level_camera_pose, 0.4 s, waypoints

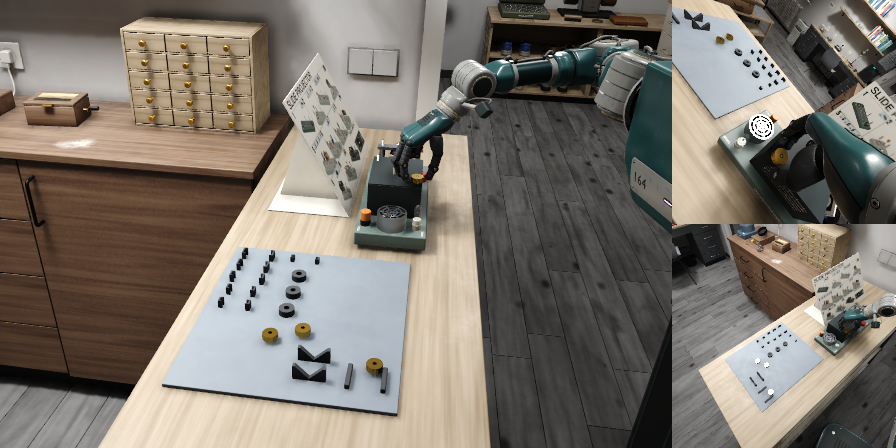R 185 560 1218, -2 100 -1, -98 -2 -22, 35, tips 14 22 125, 23 72 125, 6 71 126, -10 40 66, -22 39 60. Base. Camera 695, 1 49 87, 100 -2 0
R546640554498600499402498478035t500500500i500500500m500500500r500500500l500500500 B500500500

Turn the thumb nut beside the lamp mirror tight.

R546639555498600499430498428033t501501500i500499500m500499500
